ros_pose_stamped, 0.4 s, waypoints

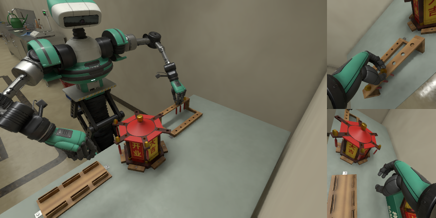R 543 -322 237, -1 2 -100, 56 83 1, 28, tips 15 25 124, 24 68 125, 6 68 125, -10 40 66, -21 40 60. L 434 329 112, 0 0 -100, -97 26 0, 11, tips 14 -34 124, 24 -61 125, 6 -60 124, -10 -40 60, -21 -39 55. Base. Camera 1020 -428 689, -57 61 -55, 74 68 -1
right_pose: {position: {x: 0.5427, y: -0.3218, z: 0.2373}, orientation: {x: -0.294, y: -0.956, z: -0.007, w: 0.008}}
right_gripper: {position: 0.0282}
right_thumb: {thumb_x: 0.0151, thumb_y: 0.0250, thumb_z: 0.1242}
right_index: {index_x: 0.0241, index_y: 0.0680, index_z: 0.1251}
right_middle: {middle_x: 0.0060, middle_y: 0.0685, middle_z: 0.1252}
right_ring: {ring_x: -0.0100, ring_y: 0.0399, ring_z: 0.0660}
right_little: {little_x: -0.0211, little_y: 0.0395, little_z: 0.0596}
left_pose: {position: {x: 0.4335, y: 0.3289, z: 0.1118}, orientation: {x: 0.609, y: -0.793, z: 0.001, w: 0.001}}
left_gripper: {position: 0.0113}
left_thumb: {thumb_x: 0.0145, thumb_y: -0.0341, thumb_z: 0.1236}
left_index: {index_x: 0.0240, index_y: -0.0605, index_z: 0.1254}
left_middle: {middle_x: 0.0061, middle_y: -0.0601, middle_z: 0.1241}
left_ring: {ring_x: -0.0095, ring_y: -0.0398, ring_z: 0.0603}
left_little: {little_x: -0.0207, little_y: -0.0395, little_z: 0.0546}
base: {forward: 0.0000, left: 0.0000, turn_left: 0.000}

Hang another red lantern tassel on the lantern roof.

right_pose: {position: {x: 0.5425, y: -0.3218, z: 0.2374}, orientation: {x: -0.294, y: -0.956, z: -0.007, w: 0.008}}
right_gripper: {position: 0.0283}
right_thumb: {thumb_x: 0.0152, thumb_y: 0.0251, thumb_z: 0.1242}
right_middle: {middle_x: 0.0060, middle_y: 0.0681, middle_z: 0.1252}
right_ring: {ring_x: -0.0101, ring_y: 0.0402, ring_z: 0.0656}
right_little: {little_x: -0.0209, little_y: 0.0395, little_z: 0.0597}
left_pose: {position: {x: 0.4344, y: 0.3281, z: 0.1479}, orientation: {x: 0.609, y: -0.793, z: 0.002, w: 0.001}}
left_gripper: {position: 0.0000}
left_thumb: {thumb_x: 0.0164, thumb_y: -0.0411, thumb_z: 0.1216}
left_index: {index_x: 0.0224, index_y: -0.0545, index_z: 0.1234}
left_middle: {middle_x: 0.0061, middle_y: -0.0582, middle_z: 0.1231}
left_ring: {ring_x: -0.0095, ring_y: -0.0408, ring_z: 0.0573}
left_little: {little_x: -0.0210, little_y: -0.0405, little_z: 0.0520}
base: {forward: -0.0001, left: 0.0000, turn_left: 0.000}
